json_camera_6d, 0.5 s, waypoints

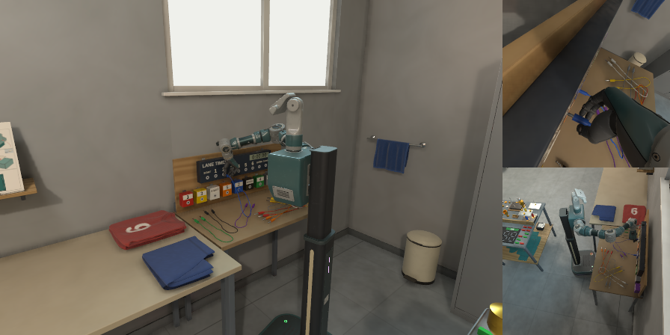R -151 47 1905, -35 88 31, 76 8 64, 14, tips 16 30 125, 23 59 125, 6 59 125, -10 43 56, -22 42 51. Base. Camera 1556, 0 -96 -26
{"arm": {"position": [-0.151, 0.047, 1.905], "rotation": [-0.540, -0.463, 0.703, 0.763, 0.082, 0.641], "gripper": 0.014, "thumb": [0.016, 0.030, 0.125], "index": [0.023, 0.059, 0.125], "middle": [0.006, 0.059, 0.125], "ring": [-0.010, 0.043, 0.056], "little": [-0.022, 0.042, 0.051]}, "base": [0.000, 0.000, 0.000]}

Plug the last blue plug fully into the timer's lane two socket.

{"arm": {"position": [-0.141, 0.052, 1.892], "rotation": [-0.320, -0.576, 0.752, 0.876, 0.123, 0.466], "gripper": 0.021, "thumb": [0.016, 0.028, 0.124], "index": [0.023, 0.063, 0.125], "middle": [0.006, 0.063, 0.125], "ring": [-0.010, 0.040, 0.061], "little": [-0.022, 0.039, 0.057]}, "base": [0.000, 0.000, 0.000]}
